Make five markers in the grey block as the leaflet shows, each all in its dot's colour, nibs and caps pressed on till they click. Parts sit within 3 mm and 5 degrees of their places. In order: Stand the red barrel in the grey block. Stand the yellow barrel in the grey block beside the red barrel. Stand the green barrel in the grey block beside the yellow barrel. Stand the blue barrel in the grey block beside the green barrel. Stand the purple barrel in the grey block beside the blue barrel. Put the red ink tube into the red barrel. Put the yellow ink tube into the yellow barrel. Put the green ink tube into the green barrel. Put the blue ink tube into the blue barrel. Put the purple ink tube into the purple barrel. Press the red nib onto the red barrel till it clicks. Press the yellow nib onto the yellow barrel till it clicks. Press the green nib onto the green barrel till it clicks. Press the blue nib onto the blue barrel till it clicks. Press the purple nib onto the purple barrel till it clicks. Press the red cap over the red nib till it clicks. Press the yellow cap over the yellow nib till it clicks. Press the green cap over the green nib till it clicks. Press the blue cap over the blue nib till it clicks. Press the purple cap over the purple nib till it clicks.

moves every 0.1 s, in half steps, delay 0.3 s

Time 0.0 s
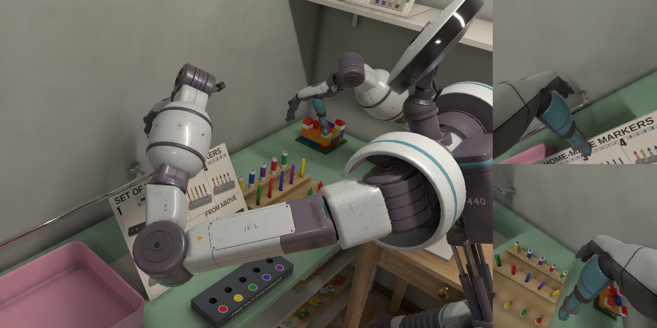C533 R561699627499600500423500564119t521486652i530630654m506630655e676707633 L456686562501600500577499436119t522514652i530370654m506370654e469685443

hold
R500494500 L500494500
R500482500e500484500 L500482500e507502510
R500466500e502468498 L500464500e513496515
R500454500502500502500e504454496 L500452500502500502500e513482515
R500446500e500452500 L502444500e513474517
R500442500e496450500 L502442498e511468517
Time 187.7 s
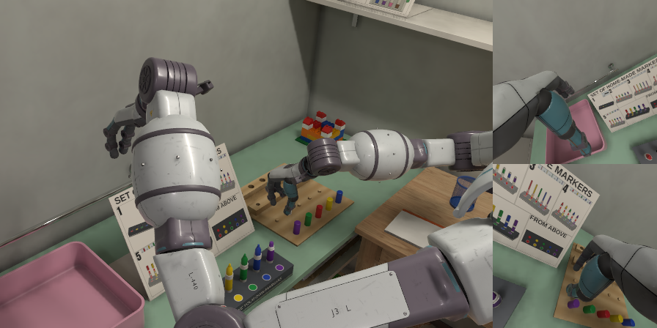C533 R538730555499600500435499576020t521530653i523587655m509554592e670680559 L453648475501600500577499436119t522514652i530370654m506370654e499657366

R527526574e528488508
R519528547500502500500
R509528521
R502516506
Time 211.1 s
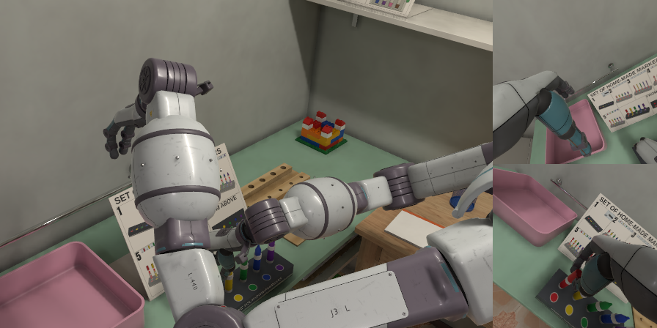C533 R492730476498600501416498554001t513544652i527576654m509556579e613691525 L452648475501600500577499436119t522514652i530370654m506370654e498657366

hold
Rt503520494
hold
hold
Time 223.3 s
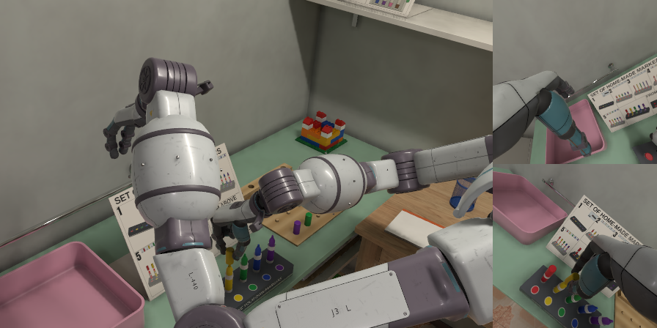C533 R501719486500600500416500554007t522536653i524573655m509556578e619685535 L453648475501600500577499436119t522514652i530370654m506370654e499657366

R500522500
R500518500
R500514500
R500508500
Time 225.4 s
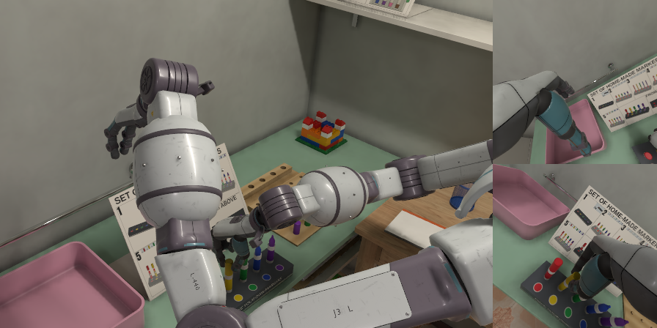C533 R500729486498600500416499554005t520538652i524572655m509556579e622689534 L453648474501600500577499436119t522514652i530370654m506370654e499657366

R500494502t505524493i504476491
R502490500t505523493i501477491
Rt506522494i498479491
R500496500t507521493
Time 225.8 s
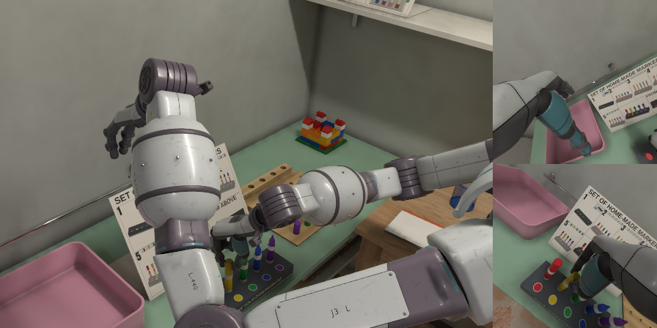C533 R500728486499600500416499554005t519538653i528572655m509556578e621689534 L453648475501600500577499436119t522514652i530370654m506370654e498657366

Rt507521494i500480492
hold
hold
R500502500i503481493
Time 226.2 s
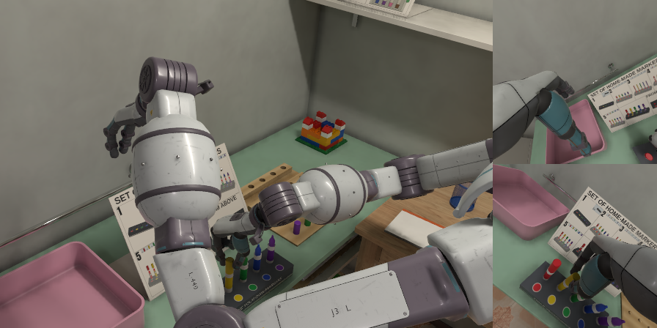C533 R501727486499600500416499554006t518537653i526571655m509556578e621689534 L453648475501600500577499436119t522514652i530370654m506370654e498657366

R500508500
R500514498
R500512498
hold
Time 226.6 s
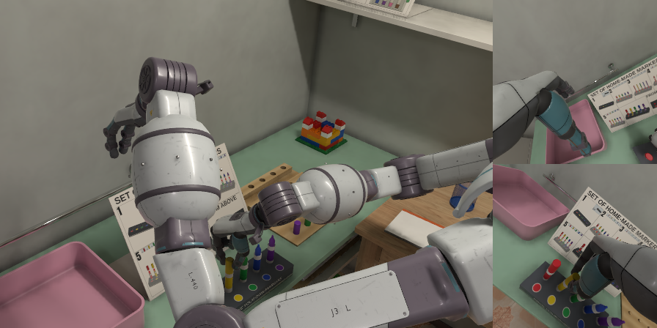C533 R500727486499600500416499554006t520537653i525571655m509556578e621688534 L453648475501600500577499436119t522514652i530370654m506370654e498657366

Rt505521494
hold
Rt504516496i501486495
Rt501505499i500495499
R502506502t500499500i500501500
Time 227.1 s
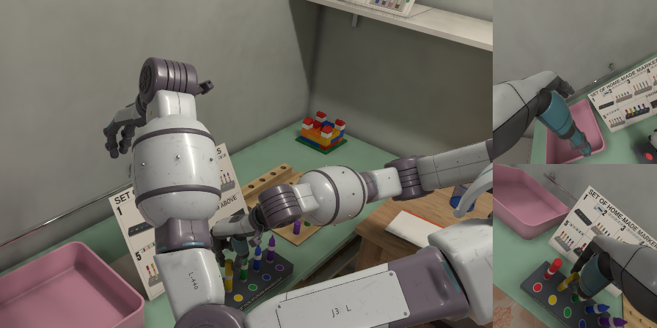C533 R500728486499600500416499554006t520537653i526572655m509556578e621689533 L453648475501600500577499436119t522514652i530370654m506370654e499657366

hold
hold
R500504500t500499500i500501500
R500500500t500497500i500503500
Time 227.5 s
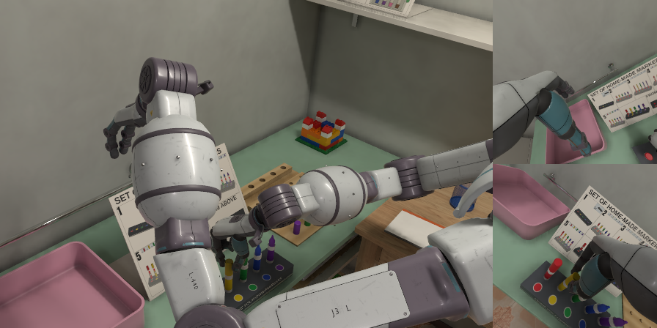C533 R500728486499600500416499554008t520536653i525573656m509556578e622689534 L453648475501600500577499436119t522514652i530370654m506370654e499657366

Rt501494500i499509500m500499504
R500496500t501492500i498512499m500499507
R500486500t501491500i497513499m500501509
R500470502t501492500i498510500m500500508e491486509
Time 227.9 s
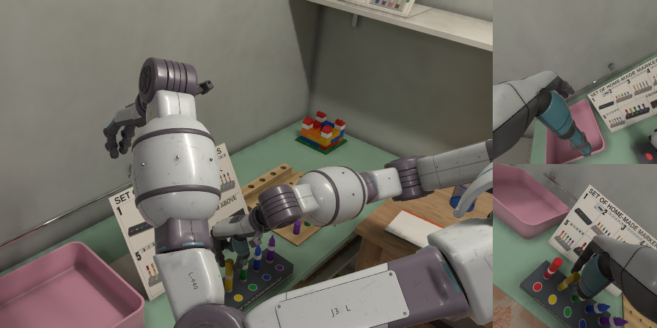C533 R500729486499600500416499554011t520534653i525575655m509556578e622689533 L453648475501600500577499436119t522514652i530370654m506370654e498657366

R505452508t501496500m500500507e493478518
R515442521i499503500m500500503e502476524
R537456548500504498500t500501500m500500502e532482536
R555478574500506498500m500500502e559490548
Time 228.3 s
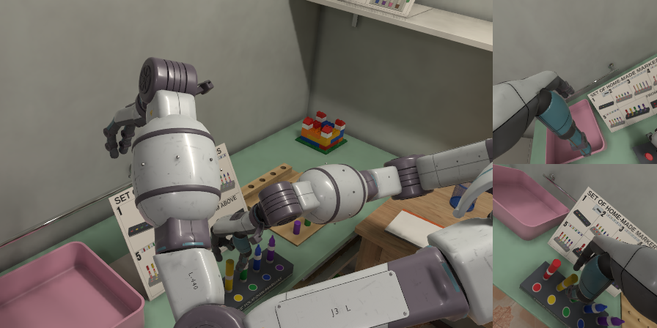C533 R501726486499600500416499554027t521524653i523589655m509555588e621688534 L453648475501600500577499436119t522514652i530370654m506370654e498657366

R565496584500508500500e575494551
R565506586500512500500t500501500e579496547
R565510586500514498500e578494539
R565514584500514498500e578494535
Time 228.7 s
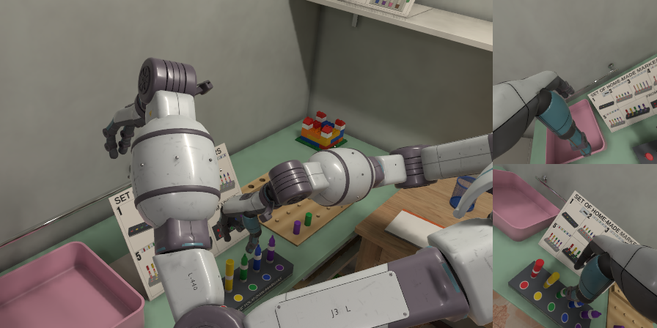C533 R508716496499600500417499556030t521523653i522592655m509555592e627684542 L452648474501600500577499436119t522514652i530370654m506370654e499657366

R563516584500516498500e578494533
R563520584500518498500e576494529
R563518586500518500500e577490525
R563520584500518500500e579486523
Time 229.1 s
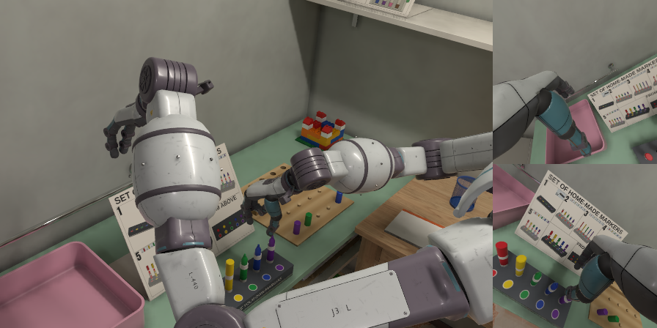C533 R522718515499600500423499564029t521524653i522592655m509555593e645683551 L453648475501600500577499436119t522514652i530370654m506370654e499657366

R563522584500516498500e577486521
R563524584500514498500e575484519
R563528582502514500500e575482517
R563528582502512500500
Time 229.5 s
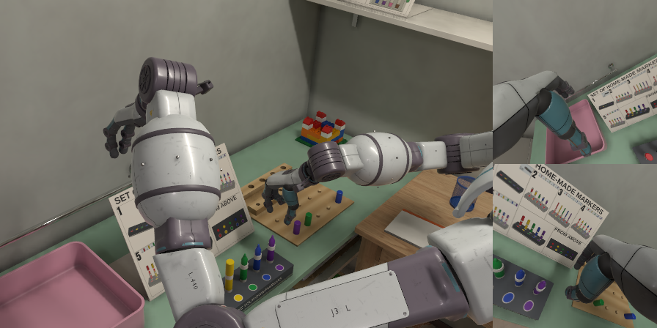C533 R536722534499600500432500574029t521524653i522592655m509555593e663681557 L453648475501600500577499436119t522514652i530370654m506370654e499657366

R563534582500508498500
R559536580500506500500
R552544569e562480506
R543550557e548484505
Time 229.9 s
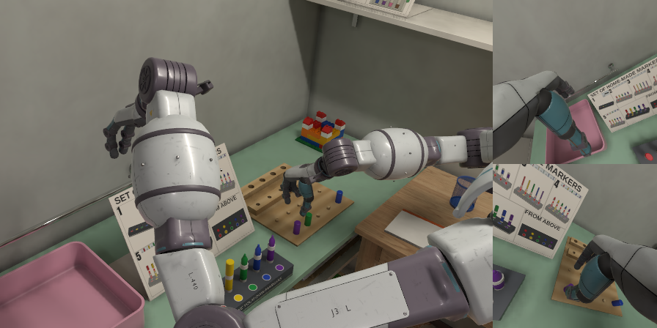C533 R550728552500600500440500580029t521524653i522592655m509555593e679677561 L453648475501600500577499436119t522514652i530370654m506370654e499657366

R526546534e526496498
R511538513e510506495
R502520502
hold
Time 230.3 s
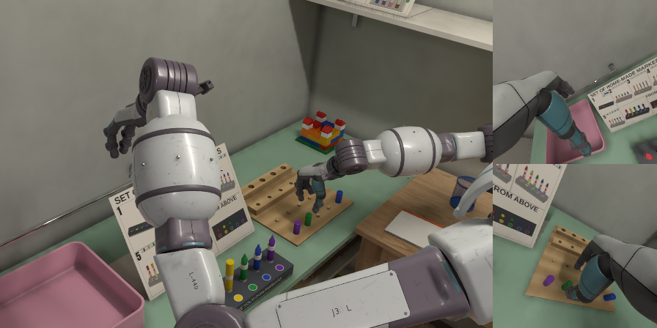C533 R561737567500600500442500582029t521524653i522592655m509555593e693673562 L453648475501600500577499436119t522514652i530370654m506370654e499657366

hold
hold
R500510500t500502500i500498500
R500520500t500505500i501495500
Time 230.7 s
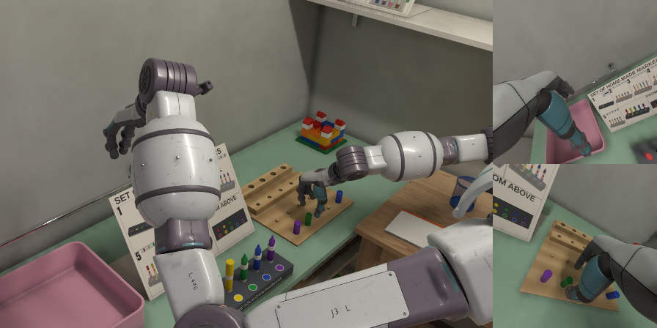C533 R563743569500600500442500581029t521524653i522592655m509555593e694674561 L453648475501600500577499436119t522514652i530370654m506370654e498657366

R502530500t500505500
R502534500t500501500i500499500
R500532500t501510498i501490498m500500499
R500524500t500501500i500499500m500499500
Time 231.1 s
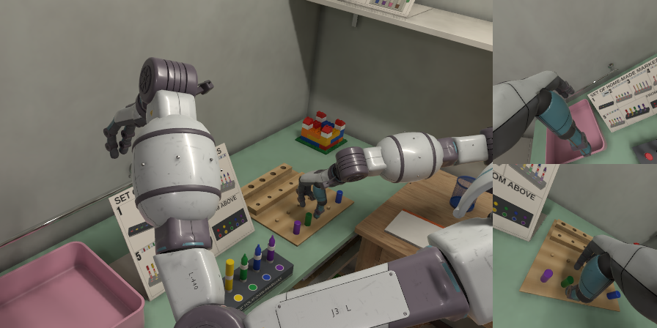C533 R563744569500600500442500582026t522526653i522590655m509555593e694675561 L453648475501600500577499436119t522514652i530370654m506370654e499657366

R500512500t500504499i500496499
Rt501513497i502487497m500500497
Rt500501500i500499500m500501500
Rt499495501i499505501m500500501
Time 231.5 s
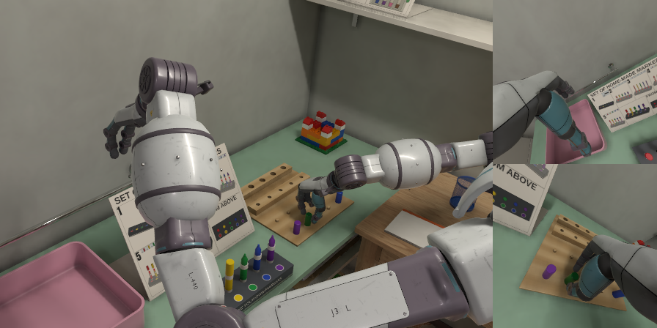C533 R563751569500600500442500582015t522533652i523583654m509554592e694677559 L453648475501600500577499436119t522514652i530370654m506370654e498657366

Rt498490502i498509502m500500502
Rt499495501
Rt500501500i500501500
Rt500506500i500496500
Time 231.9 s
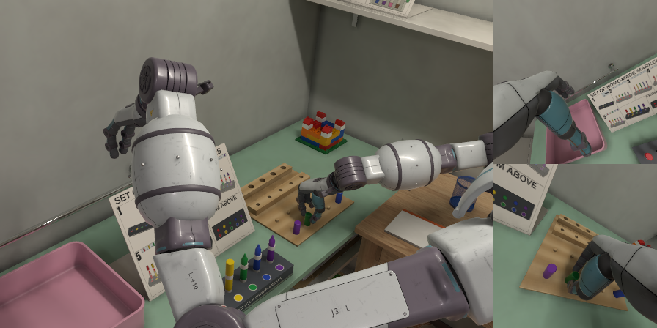C533 R563751569500600500442500582012t522535652i523582654m509554592e694677559 L453648475501600500577499436119t522514652i530370654m506370654e498657366

Rt500506500
Rt500505500i500496500
Rt500504500i500495500
Rt500504500
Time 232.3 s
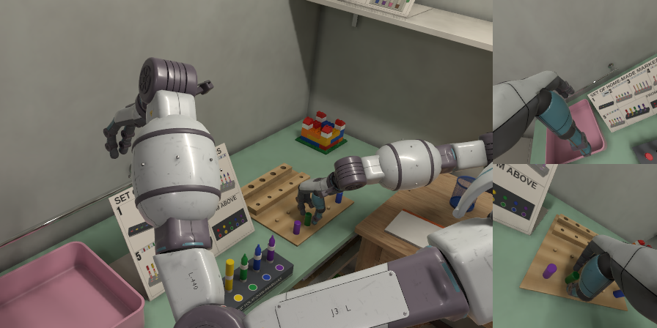C533 R563751569500600500442500582017t521532653i523585654m509554593e694677559 L453648475501600500577499436119t522514652i530370654m506370654e498657366

Rt500504500i501496500
Rt500504500i501495500
Rt500500499i500499500
Rt500504499i500496499m500500499
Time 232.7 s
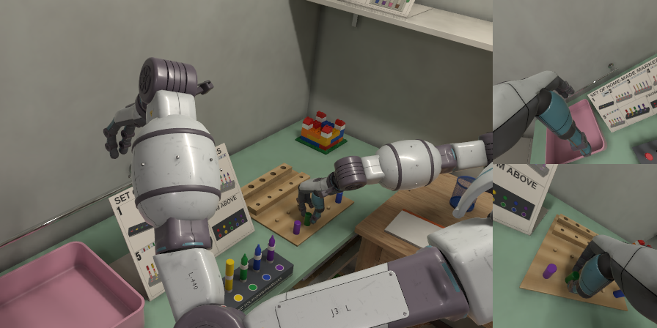C533 R563751569500600500442500582008t521538653i523579655m509554593e694677559 L453648475501600500577499436119t522514652i530370654m506370654e498657366

Rt501507498i501493498m500499496
Rt501509498i501492498
Rt501509498i501491498m500500496
Rm500500496
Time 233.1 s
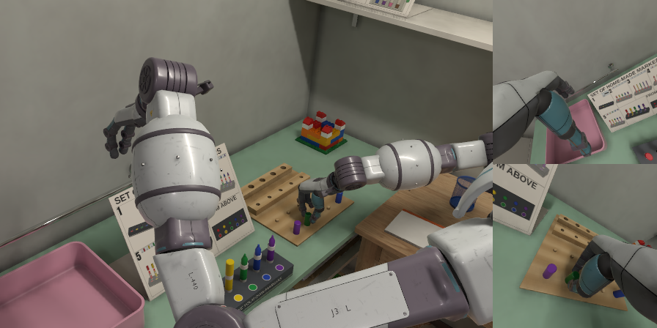C533 R563751569500600500442500582006t521539653i523578655m509554593e694677559 L453648475501600500577499436119t522514652i530370654m506370654e498657366

Rm500500496
R500494500m500500496
R500484500
R500472500m500500496
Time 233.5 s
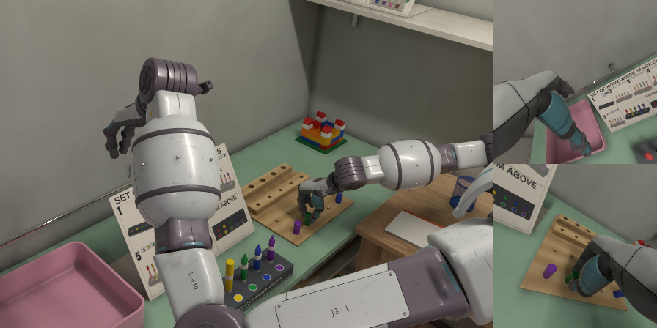C533 R563751569500600500442500582004t521540653i523577655m509554587e694677559 L453648475501600500577499436119t522514652i530370654m506370654e498657366

R500466500
R500470500500500498500m500500497e497484510
R500474500m500501498
R500484500
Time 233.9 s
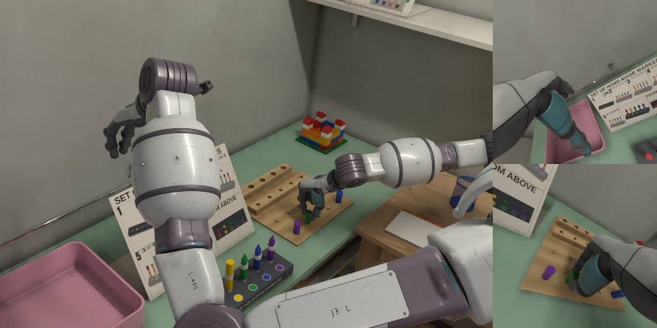C533 R563748569499600500442500582004t521540653i523577655m509554583e694676560 L453648475501600500577499436119t522514652i530370654m506370654e498657366

Rm500502498
hold
hold
R496488494
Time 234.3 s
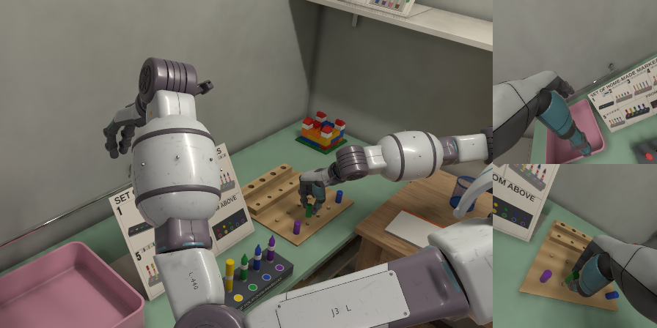C533 R563742569500600500442500582005t521540653i523577655m509555580e694674561 L453648475501600500577499436119t522514652i530370654m506370654e499657366

R489476485
R478464471
R467460454500498500500
R456458439500494500500e452510499
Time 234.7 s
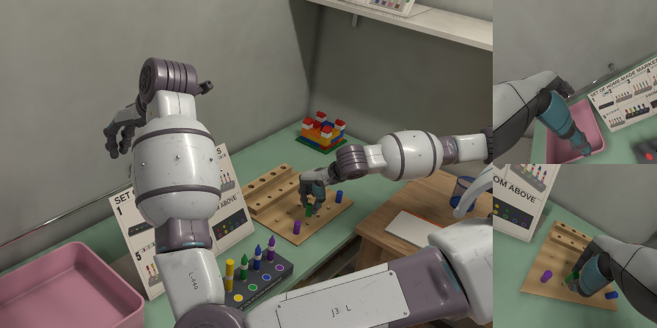C533 R562741568500600500442500582006t521540653i523577655m509556578e694674561 L453648475501600500577499436119t522514652i530370654m506370654e499657366

R448456429500492500500e442510498
R447456426500488500500e438512496
R447460426500486500500e438512494
R447462426500484500500e438510494
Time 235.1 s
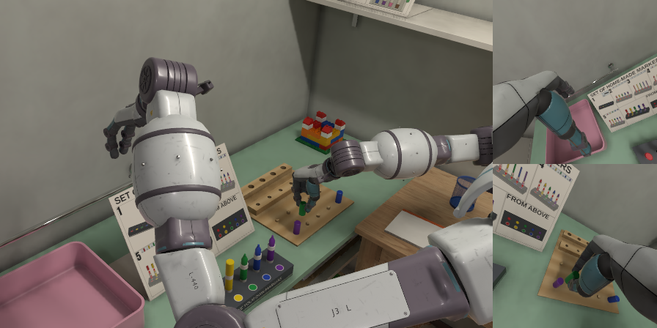C533 R554732557500600500440500580006t521541653i523577655m509556578e687675561 L453648475501600500577499436119t522514652i530370654m506370654e499657366

R445460424500482502500e436508492
R447464422500480500500e437508490
R445464424500480500500e433506488
R445466424498482502500e431506486
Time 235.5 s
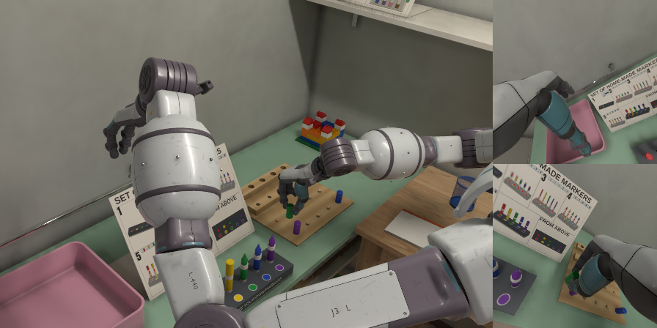C533 R543723541499600501431499573006t521541653i523577655m509556578e673678560 L453648475501600500577499436119t522514652i530370654m506370654e499657366

R445470422498484502500e431506484
R445472422500484502500e427506479
R443470424500486502500e423502475
R445480420500490500500e422506469
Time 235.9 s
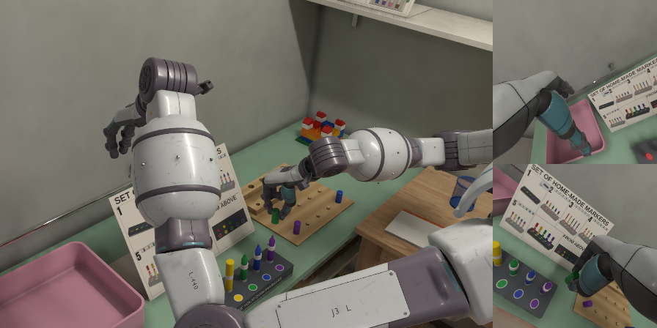C533 R531715524499600500422499562006t521541653i523577655m509556578e658679557 L453648475501600499577499436119t522514652i530370654m506370654e499657366

R445488420500494500500e422508463
R450506429
R459520443500498502500
R476530464
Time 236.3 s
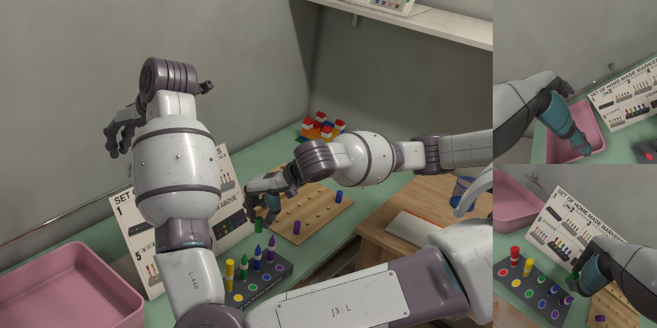C533 R518710506498600501416498555006t521541653i523577655m509556578e641680552 L453648475501600500577499436119t522514652i530370654m506370654e499657366

R491528487
R498518496
R502506500500500500500
hold
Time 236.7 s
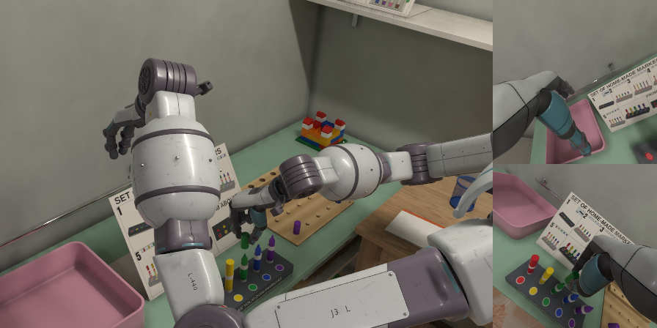C533 R511714496498600501416498554006t521541653i523577655m509556578e630684544 L453648475501600500577499436119t522514652i530370654m506370654e499657366

hold
R500508500
R502514500
R502522500
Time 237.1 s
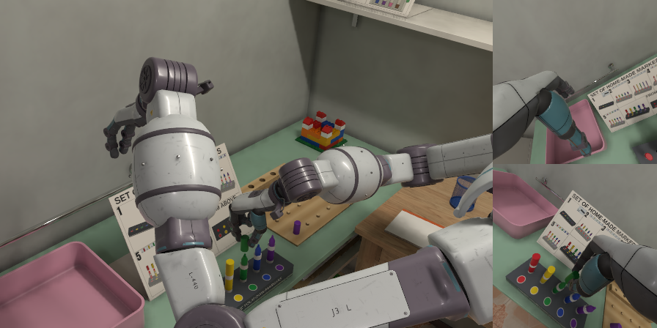C533 R511716496498600501416498554006t521541653i523577655m509556578e631685543 L453648475501600500577499436119t522514652i530370654m506370654e499657366

R502526500e506504500
R500528500
R500526500
R500526498
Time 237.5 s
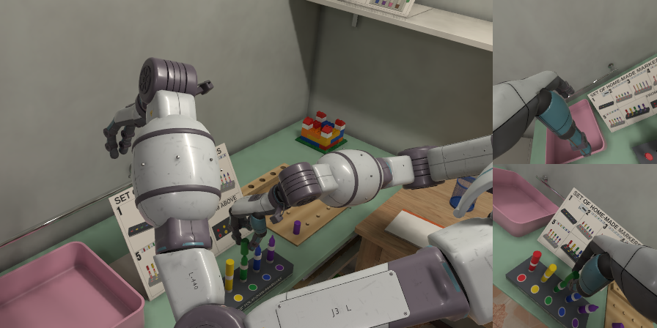C533 R511720496498600501416498554006t521541653i523577655m509556578e632686543 L453648475501600500577499436119t522514652i530370654m506370654e499657366

R500522498
R500520500
R500516500
R500510500
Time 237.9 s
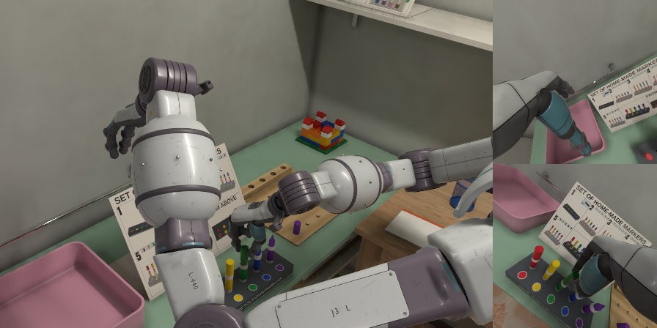C533 R511725496498600501416498554006t521541653i523577655m509556578e633687542 L453648475501600500577499436119t522514652i530370654m506370654e499657366

R500502500
hold
hold
R500502500t503512497i502488496m500499501
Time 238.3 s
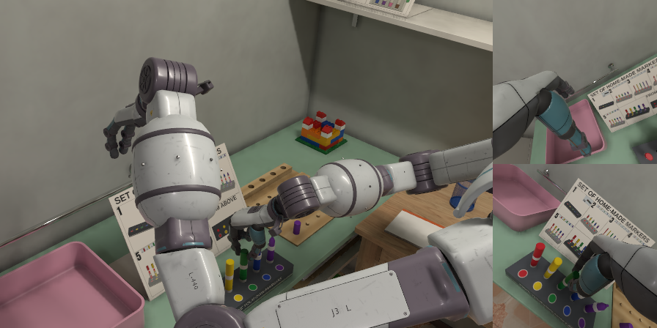C533 R511728496498600501416498554006t521541653i523577655m509556578e634689541 L453648475501600500577499436119t522514652i530370654m506370654e499657366

R500504500t504523492i504477491m500499502
R500508500t505534486i506467485
R500512500
R500518500t505534486i506467485m500500499
R500522500
R502524500
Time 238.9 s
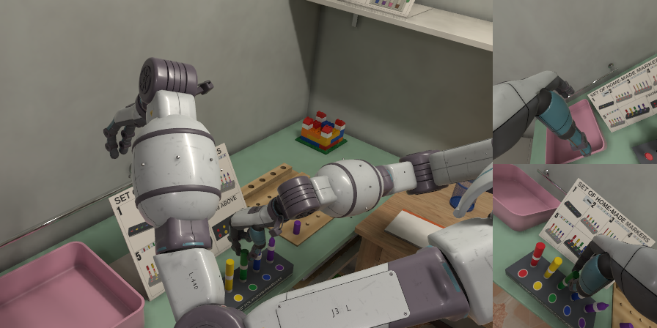C533 R511728496498600501416498554004t522541653i524576654m509555580e634689541 L453648475501600500577499436119t522514652i530370654m506370654e499657366

R502526502t505534486
R502526502
hold
hold
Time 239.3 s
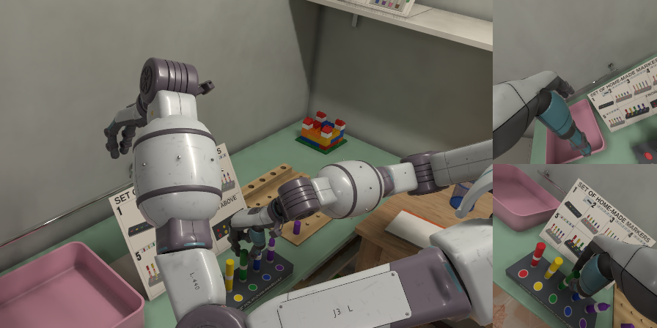C533 R511729496497600501416497554003t520542652i524576654m509555579e634689541 L453648474501600500577499436119t522514652i530370654m506370654e499657366

R502524502
Rt506532487i506469487
R502516502t505528489i505473489m500501499
R502508502t505525491i505475491e500496504
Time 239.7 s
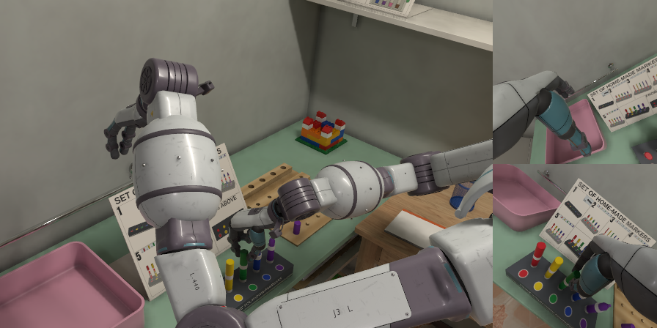C533 R511729496497600501416497554003t520542652i524576654m509555579e634690541 L453648474501600500577499436119t522514652i530370654m506370654e499657366

R500504502t505524492i504477492
R500498502t504522493i502478492
R500494500t504521493i501479492
R500492500t504521493i503480493
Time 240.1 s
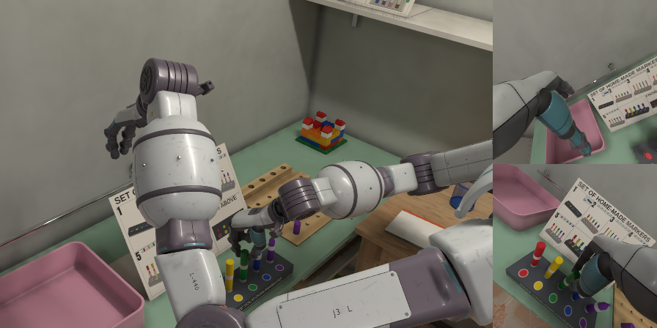C533 R511729496497600501416497554004t520542652i525576654m509556578e634689541 L453648475501600500577499436119t522514652i530370654m506370654e499657366

R500492500t504521493i503481493
hold
R500500500t504520494
hold
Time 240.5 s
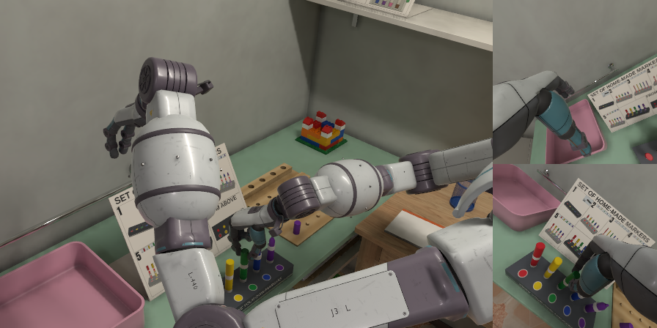C533 R511728496498600501416498554004t520541653i524576654m509556578e634689542 L453648475501600500577499436119t522514652i530370654m506370654e498657366

R500502500
R500508500i503482494
R500514500
hold
hold
